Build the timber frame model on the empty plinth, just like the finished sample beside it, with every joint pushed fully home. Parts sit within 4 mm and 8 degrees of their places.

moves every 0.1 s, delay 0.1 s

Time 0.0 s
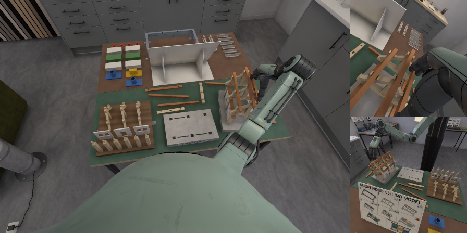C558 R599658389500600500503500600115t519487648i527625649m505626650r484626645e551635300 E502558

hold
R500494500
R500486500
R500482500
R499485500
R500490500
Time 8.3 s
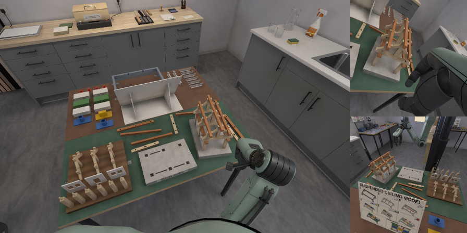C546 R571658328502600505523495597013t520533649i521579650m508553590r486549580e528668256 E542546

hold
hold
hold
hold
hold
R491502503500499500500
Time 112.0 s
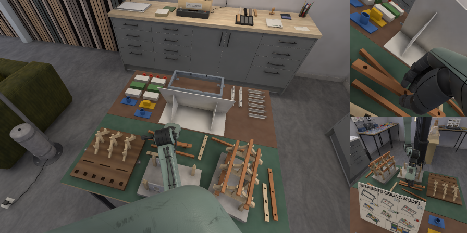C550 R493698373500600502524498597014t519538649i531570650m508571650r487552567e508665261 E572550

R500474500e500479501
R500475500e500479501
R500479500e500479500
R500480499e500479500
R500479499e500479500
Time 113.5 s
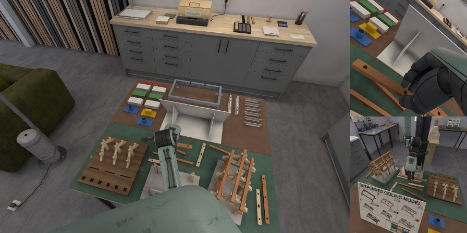C550 R494698369500600502524497597014t519538649i531570650m508571650r487552567e509667256 E572550

R507492454
R508492450
R508495451
R507502459t500510497
R505509468499500499500
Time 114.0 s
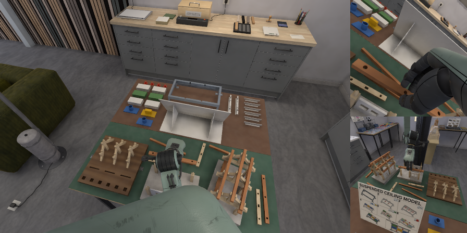C550 R499695342501600503524497597014t519538649i531570650m508571650r487552567e514669234 E572550

R503513482
R501512495
R500508500
hold
hold
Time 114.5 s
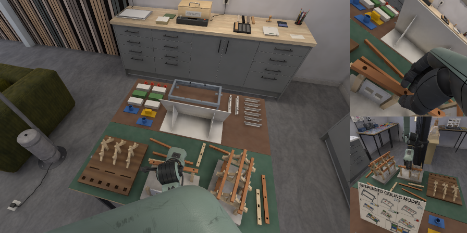C550 R499700339501600503524497597014t519538649i530570650m508571650r487552567e515669227 E572550

hold
R501501499500501500500
R501504499500503501500
R500505500500503501500
R500505501500502500500
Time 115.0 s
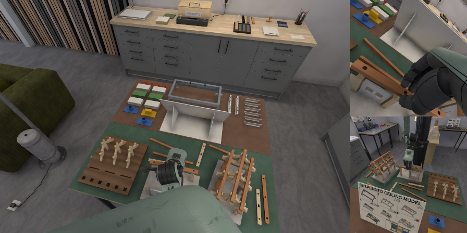C550 R499701339500600502527498596014t519538649i530570650m508571650r487552567e515669227 E572550

R500504501
R501503501
R501503501
R500504501
R500507500
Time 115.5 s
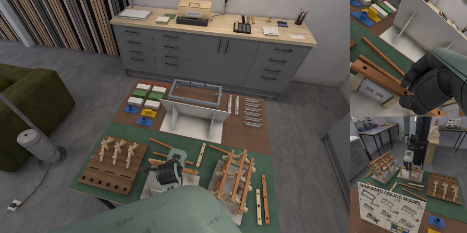C550 R499703340501600502528498596014t519538649i530570650m508571650r487552567e515669227 E572550

R500509500m500494497
R500509500
R500509500
R500508500
R500505500
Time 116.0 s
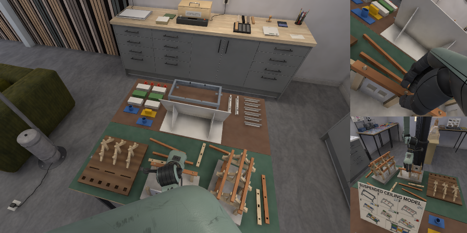C550 R499708340501600502528498596014t519537649i530570650m508570649r487552567e516669226 E572550

hold
hold
R500500499
Rt502511498m500495498
Rt501508499i500496499m500496499
Rt500503500i500499500m500499500
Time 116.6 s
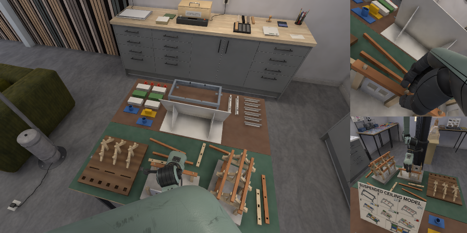C550 R499709340501600503528497596014t519537649i531570650m508571650r487552567e516669226 E572550

Rt500500499i499500500m499500500
Rt500499499i499501499m500501499
hold
Rt500499500i500501500m500501500
Rt500497500i500503500m500503500
Rt500494500i500509500m500508500r500498503
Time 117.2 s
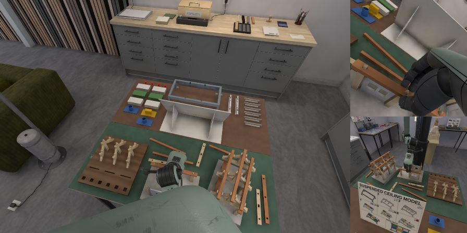C550 R499709340501600502528497596019t519534649i530572650m508573649r487552567e516669226 E572550

Rt501496500i501508500r500497507
Rt501499500r500497508
R500499500r500499507
R500490500t500501500r500500505
R500479500r500500504
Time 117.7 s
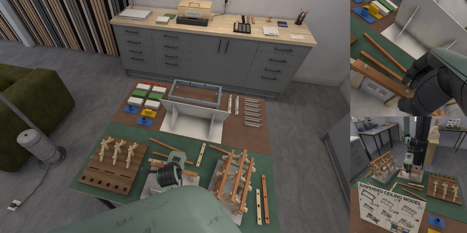C550 R499706340501600503528497596030t519531649i531580650m508580649r487549578e516669226 E572550

R500466500
R501455500500500500500
R503449499
R508449496
R519456489
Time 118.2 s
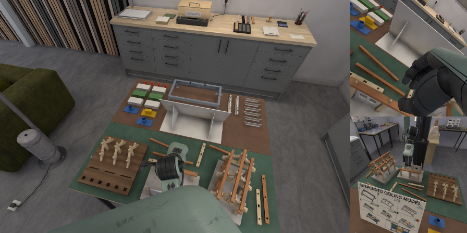C550 R501683339500600503528497596029t519532649i531580650m508580649r487549580e514669234 E572550

R531466482
R540481477
R543494475499499500500
R541500476
R538501478
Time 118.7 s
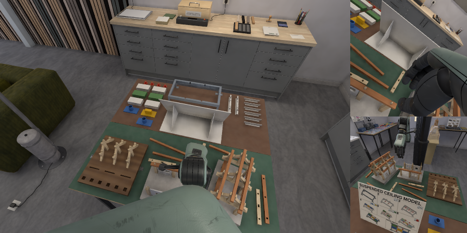C550 R521674327500600503527497596029t519532649i531580650m508580649r487549580e513669227 E572550

R536502479499500499500
R535502480
R535502480
R534502480
R534501481499500499500
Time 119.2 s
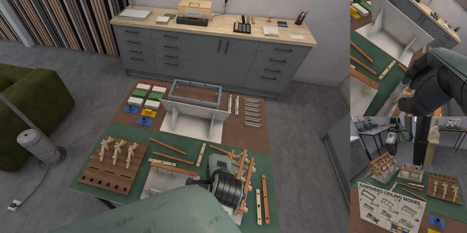C550 R541675316500600502526498596029t519532649i531580650m508580649r487549580e507668222 E572550

R533501481
R534502481
R535502481499499500500
R536502480
R537502479
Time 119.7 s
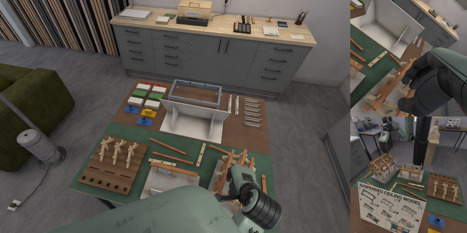C550 R561676305499600502525498597029t519532649i531580650m508580649r487549580e505669228 E572550

R539502478499500499500
R541502476
R545502474
R547502474
R548502473498500500500
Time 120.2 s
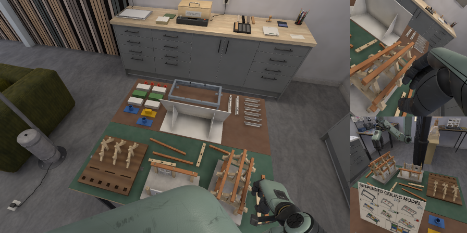C550 R584677291500600502525498597029t519532649i531580650m508580649r487549580e516669236 E572550

R547505473498499500500
R546509474
R540520477
R532534482499500499500
R520545489
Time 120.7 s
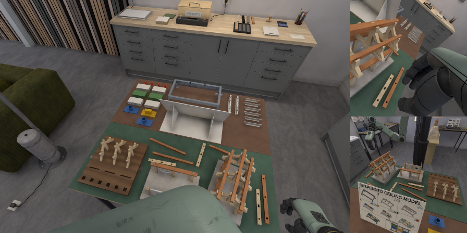C550 R608686278499600501523499597029t519532649i531580650m508580649r487549580e530668237 E572550

R509551496
R502554500
R499555501
R498552501
R498546501
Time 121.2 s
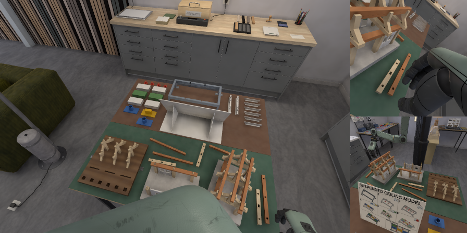C550 R610715277499600501524500597029t519532649i531580650m508580649r487549580e524669236 E572550

R499535501
R499523501
R499513501
R499506501
hold
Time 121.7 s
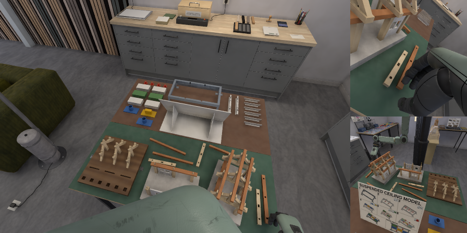C550 R610726277500600500524500597029t519532649i531580650m508580649r487549580e523669236 E572550

hold
hold
R500508499
R500516498
R500519497
R500518498
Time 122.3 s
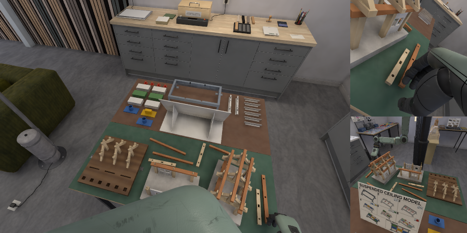C550 R610731276500600500524500597029t519532649i531580650m508580649r487549580e523669236 E572550

R500515499
R500512500
R500508502
R501505504
R502502506
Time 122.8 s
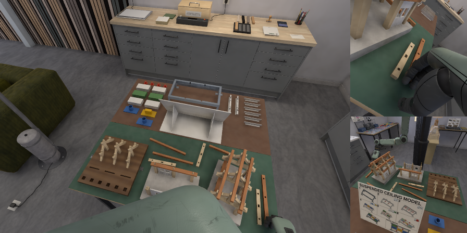C550 R611738277500600500524500597029t519532649i531580650m508580649r487549580e524669236 E572550

R502501508m500501501
R503500513
R504500517
R505499518
R504499516500499500500
